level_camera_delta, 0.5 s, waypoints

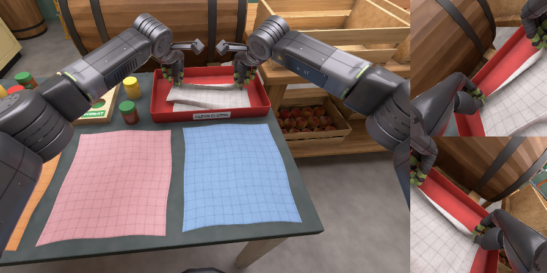R 117 410 562, 0 100 0, -12 0 99, 0, tips 15 41 125, 22 52 126, 2 49 126, -13 46 122, -28 49 109. L -87 409 566, 0 100 0, -16 0 -99, 0, tips 15 -40 124, 22 -51 126, 4 -50 125, -13 -47 121, -28 -49 109. Base. Head -3 42. Camera 444, 1 78 63, 100 -1 0

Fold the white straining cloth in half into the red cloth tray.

R500500513500500500501t505533482i497481491m503490494l500500500 L498500512500500500500t504468484i497519491m501508496r500500500l500499500 B500500500
